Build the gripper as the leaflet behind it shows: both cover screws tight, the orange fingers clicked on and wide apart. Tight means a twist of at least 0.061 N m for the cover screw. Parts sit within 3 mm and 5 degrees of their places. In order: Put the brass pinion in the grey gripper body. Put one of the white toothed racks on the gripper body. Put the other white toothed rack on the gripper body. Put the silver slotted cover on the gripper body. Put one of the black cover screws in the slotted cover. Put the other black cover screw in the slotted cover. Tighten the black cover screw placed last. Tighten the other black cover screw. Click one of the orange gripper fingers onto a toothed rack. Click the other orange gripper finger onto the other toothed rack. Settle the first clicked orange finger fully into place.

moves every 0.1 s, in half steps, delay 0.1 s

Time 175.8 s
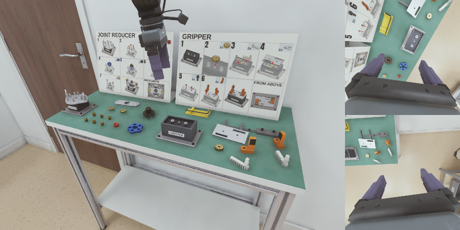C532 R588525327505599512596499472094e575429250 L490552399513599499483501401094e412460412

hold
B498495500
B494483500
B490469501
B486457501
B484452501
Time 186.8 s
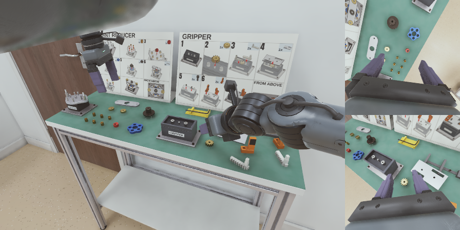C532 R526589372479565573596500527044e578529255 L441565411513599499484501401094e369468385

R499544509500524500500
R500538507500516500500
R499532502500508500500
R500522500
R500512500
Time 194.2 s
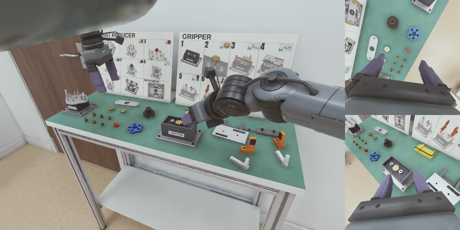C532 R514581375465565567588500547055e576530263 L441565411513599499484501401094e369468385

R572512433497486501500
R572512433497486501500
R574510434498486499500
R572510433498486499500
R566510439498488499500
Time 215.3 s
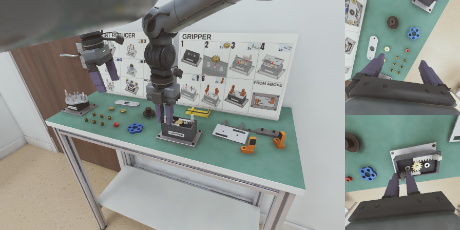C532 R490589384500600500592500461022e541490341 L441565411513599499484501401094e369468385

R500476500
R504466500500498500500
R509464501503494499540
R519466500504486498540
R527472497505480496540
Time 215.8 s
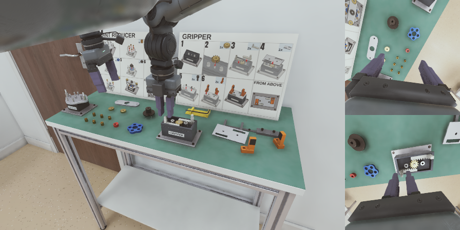C532 R491581384500600502593501464022e544486341 L441565411513599499484501401094e369468385

R535482500506474494540
R542492499508468495540
R545498499509466496540
R545500499510466494537
R545502499510466494500
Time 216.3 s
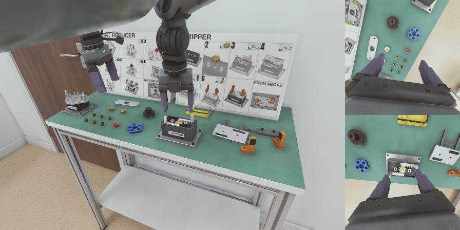C532 R504578384504599511600497495083e556480338 L441565411513599499484501401094e369468385

R545502499509466496500
R547504500511466497500e544480480
R544504500510466499500
R543504498510466499500
R543504498512466500500
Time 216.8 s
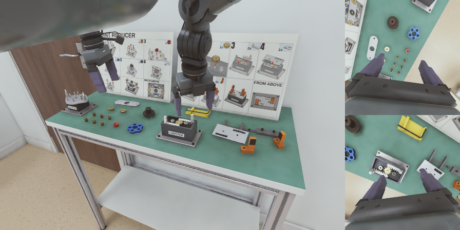C532 R515579384501598520597494525092e566476333 L441565411513599499484501401094e369468385

R543506498512466500500
R544508500512466500500
R542508499511466502500
R543508498511466502500
R543510498511466504500
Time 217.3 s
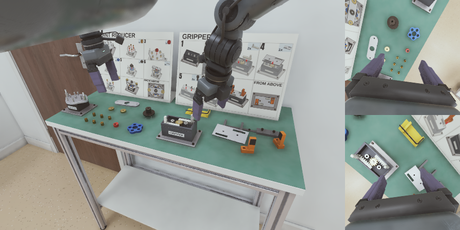C532 R527581383493595530583489554092e579474324 L441565411513599499484501401094e369468385

R543510498511466504500
R541512497511466504500
R541514497510466506500
R540516496509468505500
R534514497509472505500e522516467
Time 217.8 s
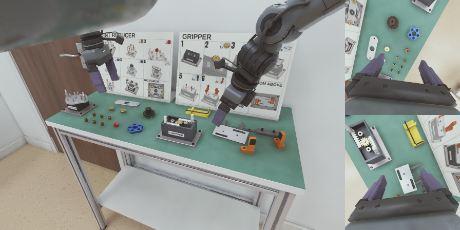C532 R540584383477591535560485579092e591474311 L441565411513599499484501401094e369468385

R526512499507478504500e516518472
R518508497505484503500e509508485
R509502501e503500495
R503502499500498500500e501500498
Re500500500
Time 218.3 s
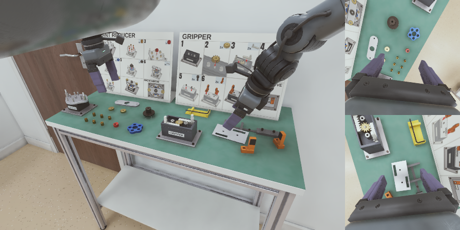C532 R544586382470589535550483585092e593476307 L441565411513599499484501401094e369468385

hold
hold
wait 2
R497508501500500500477
R496520502
R495530504498500499500
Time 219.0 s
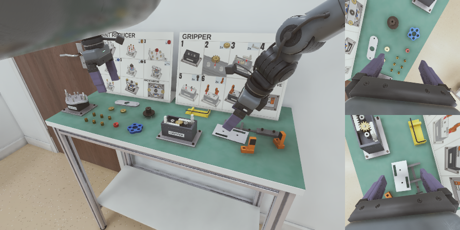C532 R544588382470589535550483585092e593477307 L441565411513599499484501401094e369468385

R495536504
R494540503497502501500
R495540501
R497534501
R499526502
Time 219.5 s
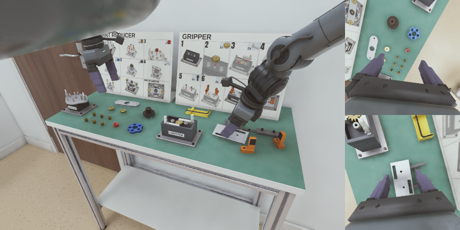C532 R542599383470590533550485585069e588485311 L441565411513599499484501401094e369468385

R502518501
R500510500
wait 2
R500500500500500500460
R500500500500500500460
R500500500500500500460
hold
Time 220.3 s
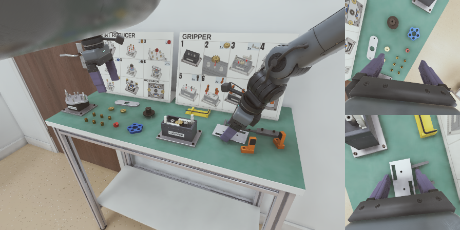C532 R543601383471590533550485585069e587486312 L441565411513599499484501401094e369468385

hold
R500500500500500500460
R500500500500500500490
R500500500500500500490
R500500500500500500490
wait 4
R500490500
R497476501
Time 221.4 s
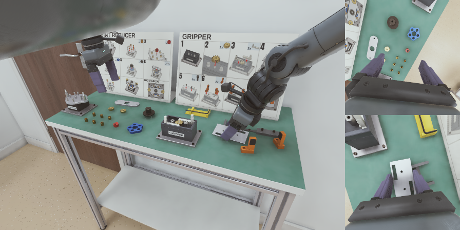C532 R542601383470590533550485585055e588486312 L440565411513599499484501401094e369468385

R492458502497498501500
R482444503495496501500
R468434507492492502500
R454430508488490505500
R444442509485490505500
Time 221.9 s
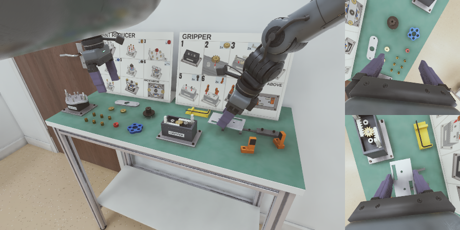C532 R537587384468591528547490588055e589479313 L441565411513599499484501401094e369468385

R441462509485490505500
R449482507488490505500
R462496505491492504500
R480500502
R495500501499498502500
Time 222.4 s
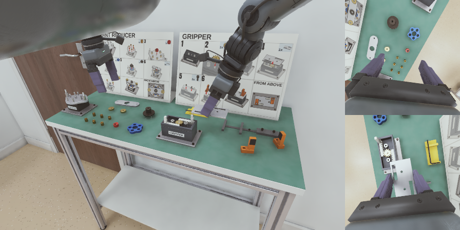C532 R524580386462591515540502592055e582474321 L440565411513599499484501401094e369468385

hold
hold
hold
hold
hold
R487500499
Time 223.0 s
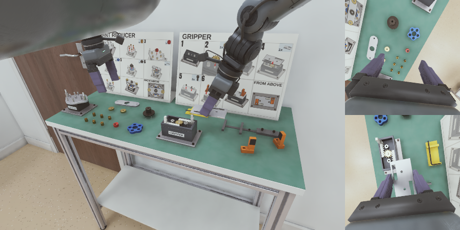C532 R524580386462591514539502592055e581474322 L441565411513599499484501401094e369468385

R470500499
R455500501500502500500
R443498501
R438500498
R438500498501500498500
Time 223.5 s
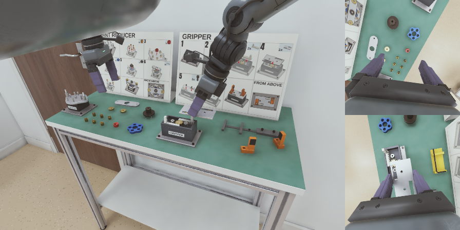C532 R513580386462591515540502592055e578475325 L441565411513599499484501401094e369468385

R443500499
R452500499500502500500
R468504500
R479506499
R490508501
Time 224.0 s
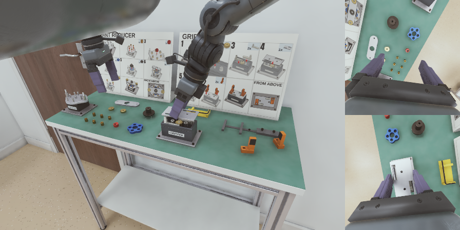C532 R500581386463591515541502591055e572478330 L441565411513599499484501401094e369468385

R496510502
R500510500
R498508499
hold
hold
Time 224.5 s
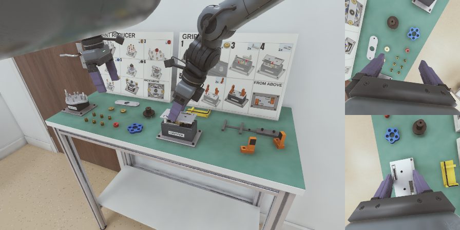C532 R499583386462591515541502591055e570480330 L441565411513599499484501401094e369468385

hold
R502504501
R500508500
R500510500
R500512500500498500500
R501514498
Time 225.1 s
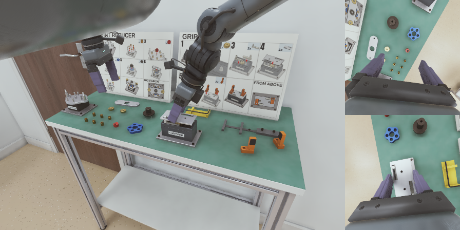C532 R499585386462591515541502591055e570481330 L441565411513599499484501401094e369468385

R501514498e494502503
R500510500
R501506503
R500506500
hold
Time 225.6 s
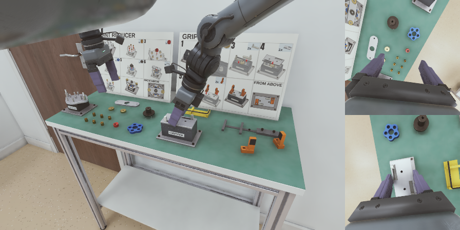C532 R499588386462591515540502592055e568482331 L441565411513599499484501401094e369468385

hold
R501502498500500500514
R501502498500500500510
hold
hold
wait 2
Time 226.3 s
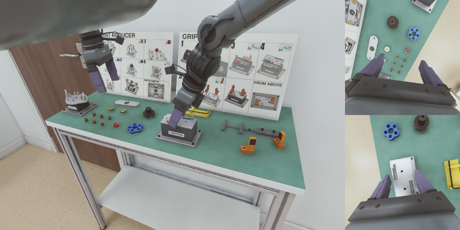C532 R499588386462591514540502592065e568482331 L441565411513599499484501401094e369468385

R499498502
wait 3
R502492501
R505482499501498498475
R519480500499496497500
R536482498499492495500
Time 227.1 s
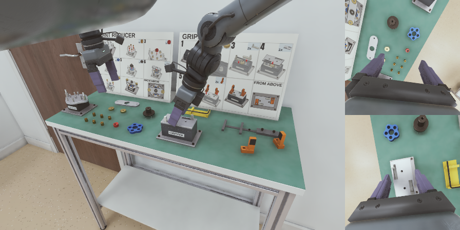C532 R500586386463592514539501592065e570479331 L441565411513599499484501401094e369468385

R556488496496484491500
R572494496495480488500
R590500497496476486500
R602506497496472484500
R604510497497472482500e505486499
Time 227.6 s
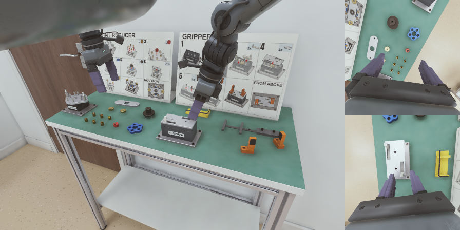C532 R519584385471595506522501598040e572472330 L441565411513599499484501401094e369468385

R602510497499472483500e510494492
R604510494499472483500
R604508497499472483500
R605508499501472482500
R603510498503474483500
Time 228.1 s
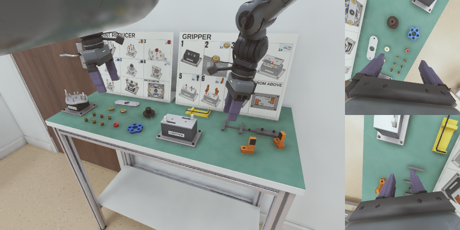C532 R546586384485599499497501600040e574470329 L441565411513599499484501401094e369468385

R593508499502476485500
R580506498502478485500
R561504499502482489500
R545504499502488492500
R523502500
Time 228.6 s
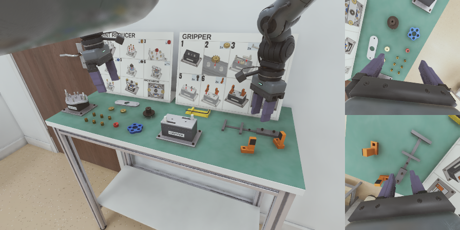C532 R569588384498600499475500597040e575468328 L441565411513599499484501401094e369468385

R507500500
R502500501
hold
hold
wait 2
R498512499500498500480
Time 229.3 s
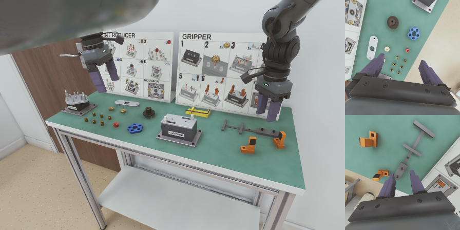C532 R573588384500600500473500596040e575468328 L441565411513599499484501401094e369468385

R498524499
R498536499
R498542499
R498540499
R500534500500500500500
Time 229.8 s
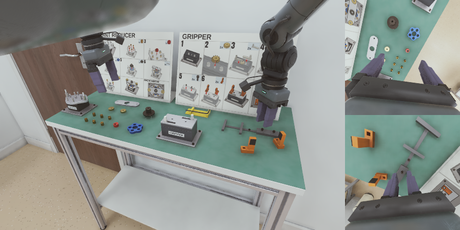C532 R572597384500600500472500596020e573475329 L441565411513599499484501401094e369468385

R500524500
R500514500
hold
R500500500
R497500501500500500480
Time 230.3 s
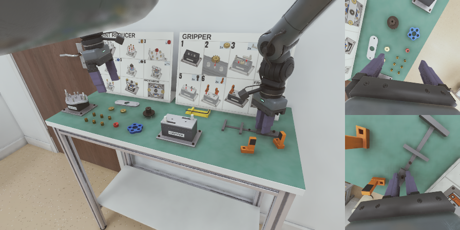C532 R572601384500600500472500596020e571478330 L441565411513599499484501401094e369468385

hold
R500500500
hold
hold
hold
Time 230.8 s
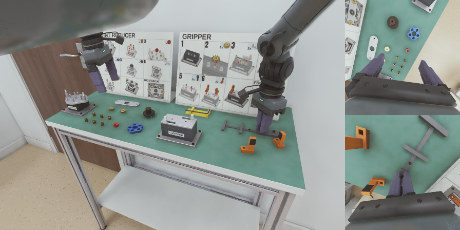C532 R572601384500600500472500596008e571478330 L441565411513599499484501401094e369468385

hold
hold
R500486500
R500474500
R502470501
R498474499
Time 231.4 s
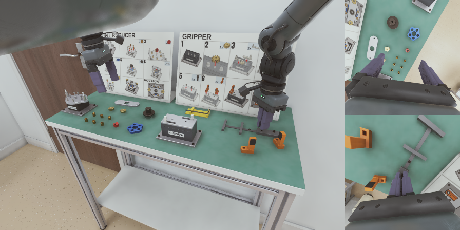C532 R572598384500600500472500596007e572476329 L441565411513599499484501401094e369468385

R493468500500498500500
R486460501500496500500
R471454502500492500500
R452452502498486499500
R431458503497482501500
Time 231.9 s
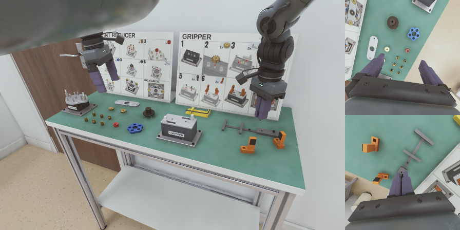C532 R567587384500600500467500595007e574467329 L441565411513599499484501401094e369468385

R414464505499478502500
R405470504500474500500
R400476504500472500500
R397484504500472500500
R399488505500472500500
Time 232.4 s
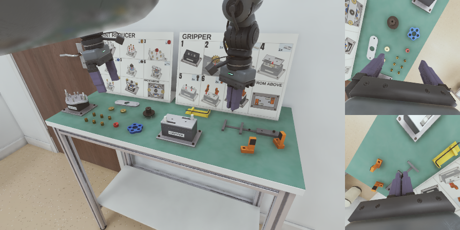C532 R539578385500600500444500583007e564458335 L441565411513599499484501401094e369468385

R397492504499472502500
R397496504499472502500
R397502504500472500500
R399508505500472500500
R406512505500474500500
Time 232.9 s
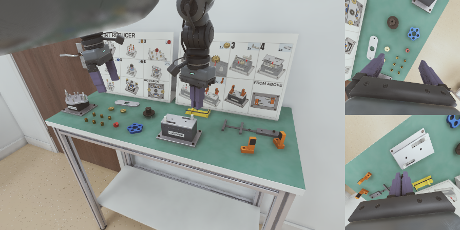C532 R511578386500600499423501564007e546458343 L441565411513599499484501401094e369468385

R419514503500478500500
R439514501502484501500
R457514502502488501500
R478508501
hold
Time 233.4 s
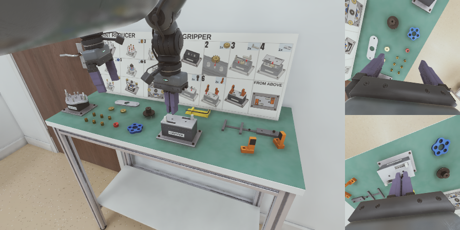C532 R496581387500600500415500553007e535462345 L441565411513599499484501401094e369468385

hold
hold
hold
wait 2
R502504501
R501508503
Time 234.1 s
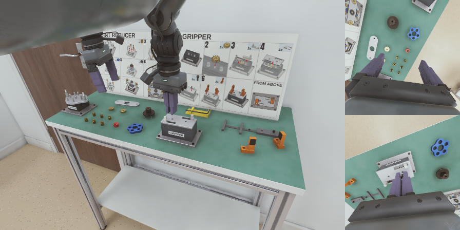C532 R496581387500600500415500553007e535462346 L441565411513599499484501401094e369468385

R499512502
R500514500
R500516500
R502516501
R500512500
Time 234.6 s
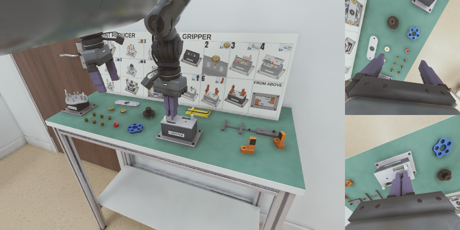C532 R496585387500600500415500553007e534464346 L441565411513599499484501401094e369468385

R500508500
R500504500
R500502500
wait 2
R500502500
R500506500
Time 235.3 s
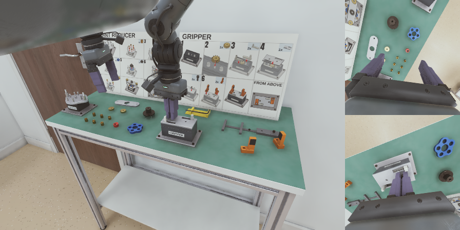C532 R496586387500600500415500553007e533466346 L441565411513599499484501401094e369468385

R500508500
R500508500500506500500
R499504502500544500500
R499502502500584500500
R499502502500600500500
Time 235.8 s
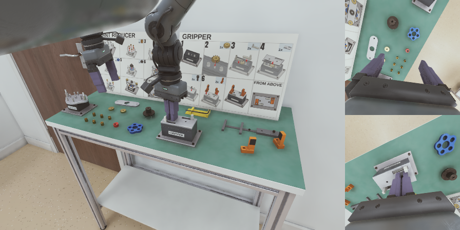C532 R496588387500600500430501571007e535470345 L441565411513599499484501401094e369468385

R499502502500604500500
R499502502500604500500
R499502502500604500500
R499502502502604501500
R499502502503604499500
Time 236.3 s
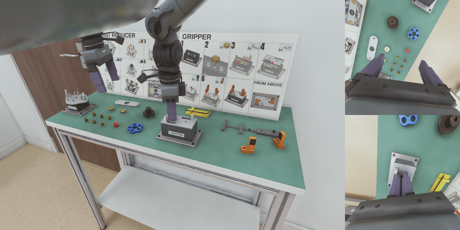C532 R496588387500600499511501599007e539477344 L441565411513599499484501401094e369468385

R499502502500604500500
R499502502500604500500
R499502502500604500500
R499502502500604500500
R499502502500604500500
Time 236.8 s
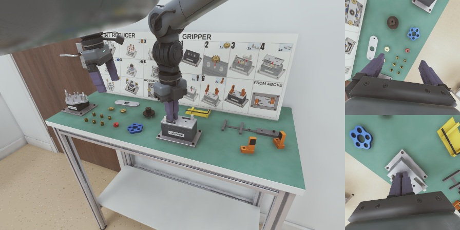C532 R496588387500600499589500545007e542486341 L441565411513599499484501401094e369468385

R499502502501604498500
R499502502501604498500
R499502502502604501500e503512495
R499502502502604501500e502496501
R499502502500604500500e500500500
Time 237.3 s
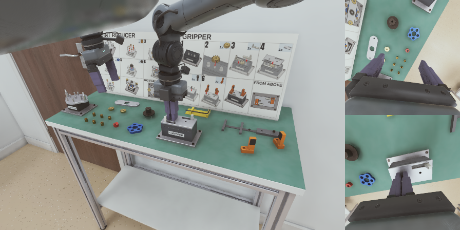C532 R496588387500600499586500449007e543493339 L441565411513599499484501401094e369468385

R499502502500604500500e500502500
R497502501501604498500e498502499
R497502501501602498500e497502501
R497502501500602500500e500500500
R499502502500604500500e498502499
